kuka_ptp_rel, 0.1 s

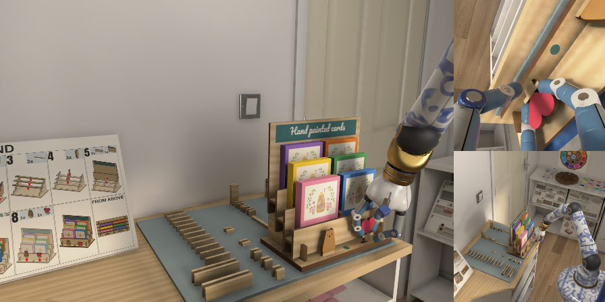R joints 45 47 11 98 10 20 -47, 536 -296 56, 34 -2 -94, 94 -1 34, 24, tips 0 -18 146, 19 9 148, -19 9 147. Torso joints 586. Base. Camera 92 325 382, 86 -47 -19, -48 -88 -1

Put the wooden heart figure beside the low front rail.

PTP_REL {A1 0.51, A2 0.35, A3 0.61, A4 -0.04, A5 0.17, A6 -0.53, A7 -0.39}
GRIP(9.3)
SET_index({index_x -1.0, index_y 0.0, index_z -1.0})
